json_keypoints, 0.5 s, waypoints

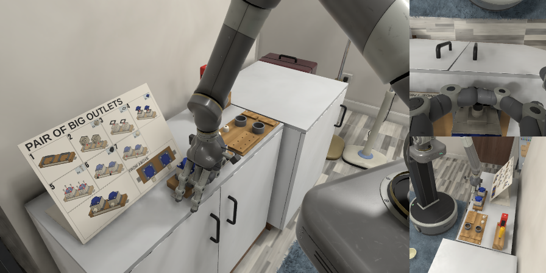R 512 178 42, 0 0 -100, -50 87 0, 0, tips 0 -11 156, 30 99 175, 0 5 159, -30 97 175. Base. Camera -88 411 674, 76 -29 -58, -36 -93 -1
{"arm": {"points": [511.6, 178.1, 162.2, 516.6, 169.6, 42.2, 506.5, 186.9, 42.3], "thumb": [0.0, -10.8, 156.3], "index": [30.3, 98.9, 174.7], "middle": [0.0, 5.3, 158.5], "ring": [-30.3, 97.0, 175.3]}, "base": [0.0, 0.0, 0.000]}

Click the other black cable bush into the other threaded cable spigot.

{"arm": {"points": [516.3, 181.0, 160.4, 520.1, 171.5, 40.4, 509.9, 189.0, 40.4], "thumb": [0.0, 7.1, 144.3], "index": [30.3, 94.3, 175.8], "middle": [0.0, -22.6, 137.5], "ring": [-30.3, 95.3, 175.7]}, "base": [0.5, 0.0, 0.001]}
